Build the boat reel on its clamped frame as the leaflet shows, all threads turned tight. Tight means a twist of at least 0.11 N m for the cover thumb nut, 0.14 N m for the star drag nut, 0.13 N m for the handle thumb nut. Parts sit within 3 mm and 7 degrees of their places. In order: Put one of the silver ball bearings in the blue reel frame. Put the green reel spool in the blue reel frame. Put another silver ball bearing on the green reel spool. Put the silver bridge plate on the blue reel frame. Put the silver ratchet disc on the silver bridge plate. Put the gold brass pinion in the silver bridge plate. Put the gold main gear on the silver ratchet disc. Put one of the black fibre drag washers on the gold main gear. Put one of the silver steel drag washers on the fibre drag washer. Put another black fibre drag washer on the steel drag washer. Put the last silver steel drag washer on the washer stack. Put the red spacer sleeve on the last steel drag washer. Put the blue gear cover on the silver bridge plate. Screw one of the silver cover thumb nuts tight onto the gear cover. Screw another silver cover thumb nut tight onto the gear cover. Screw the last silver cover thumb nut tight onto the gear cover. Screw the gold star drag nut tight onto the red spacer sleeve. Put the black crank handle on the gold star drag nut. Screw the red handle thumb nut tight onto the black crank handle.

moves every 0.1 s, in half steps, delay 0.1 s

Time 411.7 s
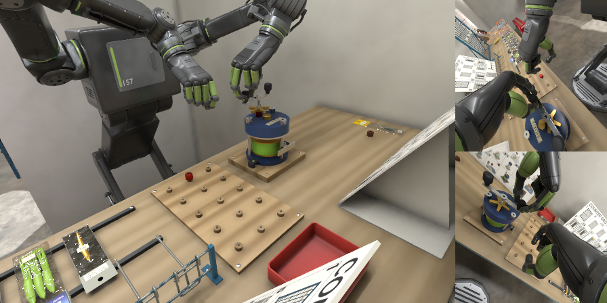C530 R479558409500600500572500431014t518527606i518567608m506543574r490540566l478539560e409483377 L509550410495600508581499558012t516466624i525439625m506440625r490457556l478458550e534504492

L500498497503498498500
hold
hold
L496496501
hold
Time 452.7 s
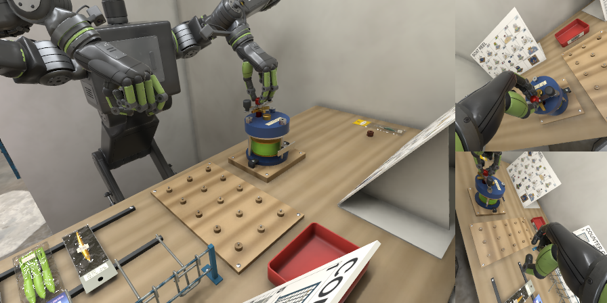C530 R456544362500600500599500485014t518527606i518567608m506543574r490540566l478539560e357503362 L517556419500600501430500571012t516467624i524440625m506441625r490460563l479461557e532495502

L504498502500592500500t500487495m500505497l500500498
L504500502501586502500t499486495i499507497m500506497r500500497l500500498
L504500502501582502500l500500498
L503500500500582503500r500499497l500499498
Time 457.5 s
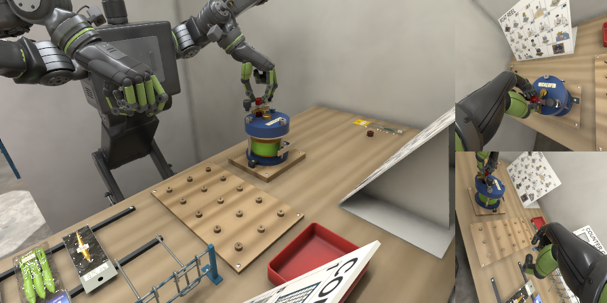C530 R456544362500600500599500485014t518527606i518567608m506543574r490540566l478539560e357503362 L517556419500600500402500522015t515469624i524439626m506439625r490460566l479461559e527490488

L502500503500604500500t501485495i499507497m500506497l501500497
L504498505500606500500t501485495i499508497m500506497r500500497
L504498505500600500500r500500497l501499498
L504500502500592500500t499486495l501500498e511540559
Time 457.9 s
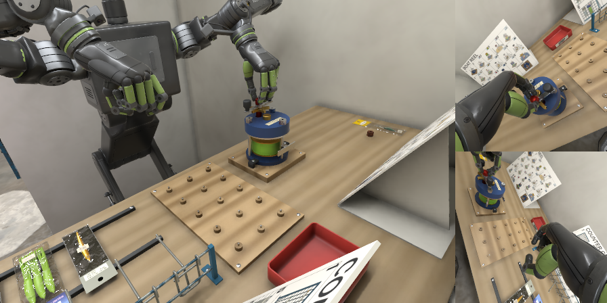C530 R456544362500600500599500484014t518527606i518567608m506543574r490540566l478539560e357503362 L517556419500600500445500583011t517466624i524440625m506440624r490460563l479461557e534498507

L504500502500586500500r500500497l500500498
L504498502501584502500m500505498r500500497l500500498
L504500502501582502500
L503500500500584503500r500499497l500499498
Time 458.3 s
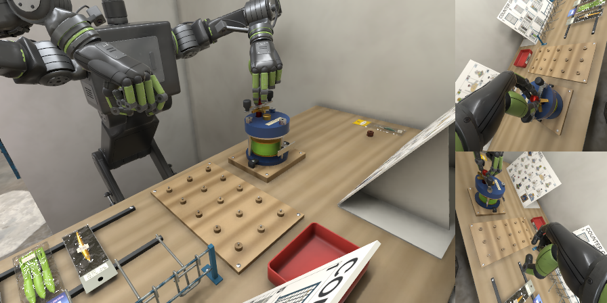C530 R456544362500600500599500484014t518527606i518567608m506543574r490540566l478539560e357503362 L517556419500600501506499600011t517466624i524440625m506440624r490460559l479460554e536506516

L503500500500584503500
L503502500501590502500
L502502499501600502500t498487496r500499499l500499499
L502502499501606502500
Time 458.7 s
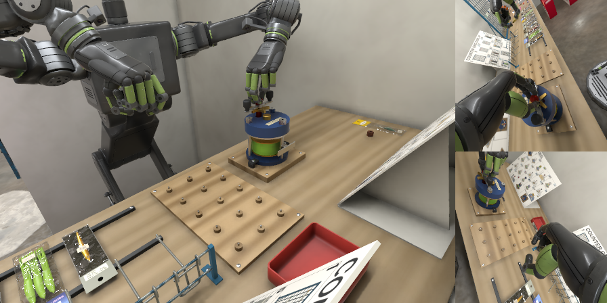C530 R456544362500600500599500484014t518527606i518567608m506543574r490540566l478539560e357503362 L518555418500600500566500575011t517466623i524439625m506440624r490459557l479459552e538513510

L499500498501608502500e493508401
L499500498501608502500t498487496i498509497r499499499
L497500500501608502500
L497500500503588500500e476502416
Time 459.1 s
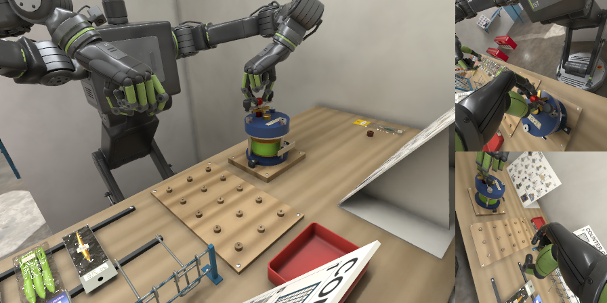C530 R456544362500600500599500485014t518527606i518567608m506543574r490540566l478539560e357503362 L518555418500600499600500504011t516466624i524439625m506440625r490458556l478458551e537516491

L497500500503546500500
hold
L498500501500502500500
hold
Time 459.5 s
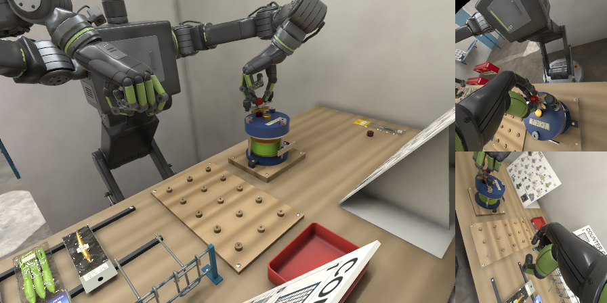C530 R456544362500600500599500485014t518527606i518567608m506543574r490540566l478539560e357503362 L518555418500600500597500474011t516466624i524440625m506440624r490458556l478458551e534516480

hold
L497500500502492499500t499493498i499505499m500503499
L497500500502478499500t500499500i500501500m500501500
L498494501499442498500t500502500i500498500m500498500
L501488502499408498500t500502500i500497500m500497500e521494584
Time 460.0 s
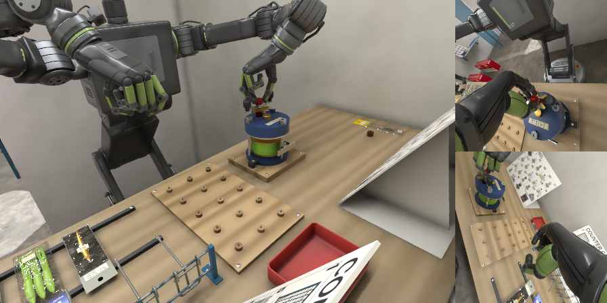C530 R456544362500600500599500484014t518527606i518567608m506543574r490540566l478539560e357503362 L518555418500600500598500481012t516467624i524439626m506440625r490458556l478458551e534517481

L501484504500392500500e517484601
L501486504497388500500m500499500e511484603
L501490504497390500500t500501500r500501501l500501501e503482596
L499492506497396500500m500499500r501503503l500500503e496478580
